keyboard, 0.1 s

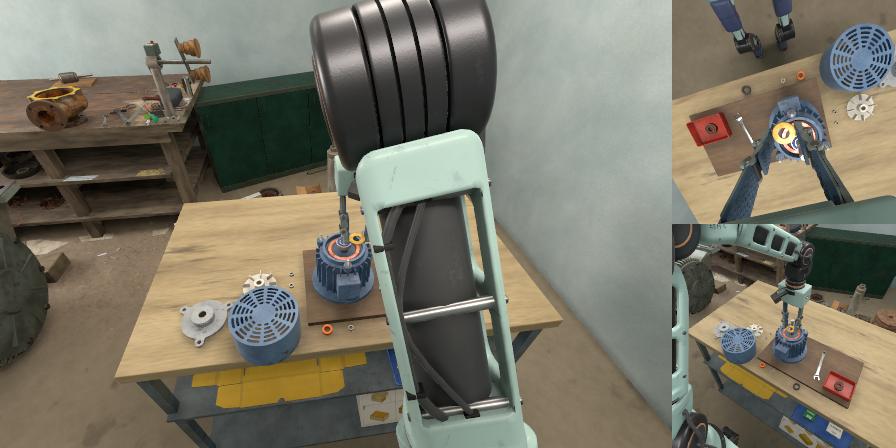R 48 470 523, 1 100 -1, -99 1 -11, 37. Base. Head -7 40. Camera 710, 0 65 76, 100 0 0

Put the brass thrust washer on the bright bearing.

> a7 r7 w14 x10
